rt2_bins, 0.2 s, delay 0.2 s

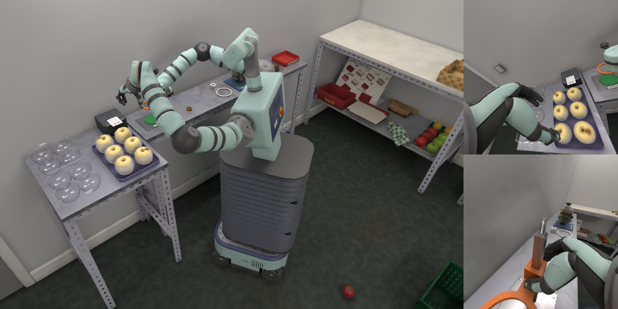R 576 -95 971, 53 -28 -80, -46 -89 1, 37, tips 13 13 104, 17 62 105, 3 63 105. L 468 304 1201, 0 -17 -99, -100 -1 0, 58, tips 12 -4 104, 18 -75 105, 3 -75 106. Base. Camera -249 1233 1947, 23 -70 -67, -94 -33 1

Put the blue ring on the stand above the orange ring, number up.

0 128 128 128 128 128 128 89 128 130 128 128 128 128 128 128 128 128 128 128 128 128 128 71 128 128 128 128 128 128 128 128 128 128 128 128
